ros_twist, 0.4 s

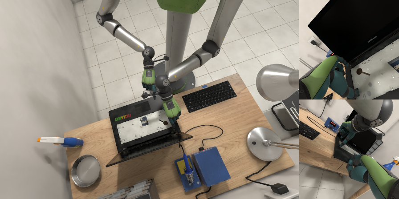R 449 -49 0, 39 11 -91, 88 25 40, 0, tips 33 79 94, 29 110 121, 6 40 64, -10 38 59, -22 37 55. L 599 96 36, 19 15 -97, -77 -59 -25, 55, tips 15 2 124, 15 -93 125, 6 -44 74, -10 -40 66, -22 -39 60. Camera 784 97 867, -30 -16 -94, -28 96 -7

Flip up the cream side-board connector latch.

right_twist: {linear: {x: 0.000, y: 0.000, z: 0.000}, angular: {x: 0.00, y: 0.00, z: 0.00}}
right_gripper: {position: 0.000}
right_thumb: {thumb_x: 0.000, thumb_y: 0.000, thumb_z: 0.000}
right_index: {index_x: 0.000, index_y: 0.000, index_z: 0.000}
right_middle: {middle_x: 0.000, middle_y: 0.000, middle_z: 0.000}
right_ring: {ring_x: 0.000, ring_y: 0.000, ring_z: 0.000}
right_little: {little_x: 0.000, little_y: 0.000, little_z: 0.000}
left_twist: {linear: {x: -0.004, y: -0.004, z: 0.001}, angular: {x: 0.00, y: 0.00, z: 0.00}}
left_gripper: {position: 0.039}
left_thumb: {thumb_x: 0.000, thumb_y: -0.009, thumb_z: 0.001}
left_index: {index_x: 0.000, index_y: 0.000, index_z: 0.000}
left_middle: {middle_x: 0.000, middle_y: 0.000, middle_z: 0.000}
left_ring: {ring_x: 0.000, ring_y: 0.000, ring_z: 0.000}
left_little: {little_x: 0.000, little_y: 0.000, little_z: 0.000}
